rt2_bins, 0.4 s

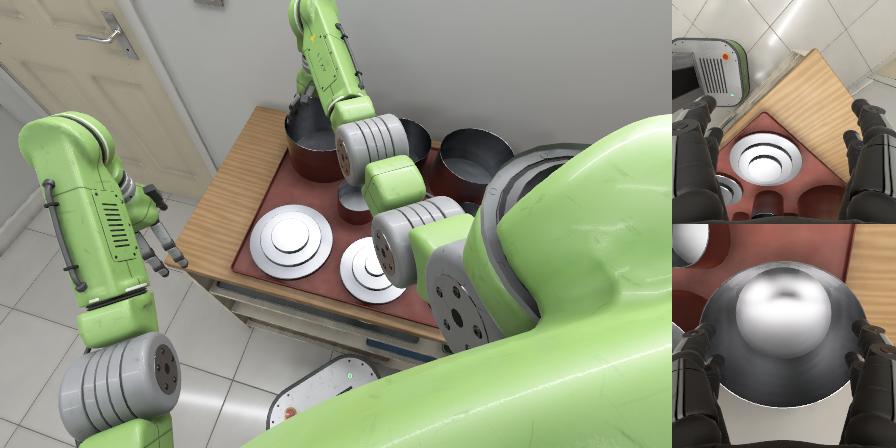R 662 -314 167, 0 0 -100, 71 70 0, 126, tips 18 -74 146, 18 74 146, -18 74 146, -18 -74 146. L 516 121 181, 0 0 -100, 100 0 0, 126, tips 18 74 147, 18 -74 147, -18 -74 147, -18 74 147. Base. Head -30 60. Camera 93 -34 737, 43 -25 -87, -50 -87 0

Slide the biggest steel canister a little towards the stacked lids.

0 126 128 109 128 128 128 0 128 128 128 128 128 128 128 128 128 128 128 128 128 128 128 128 128 128 0 128 128 128 128 128 128 128 128 128 128 128 128 128 128 128 128 128
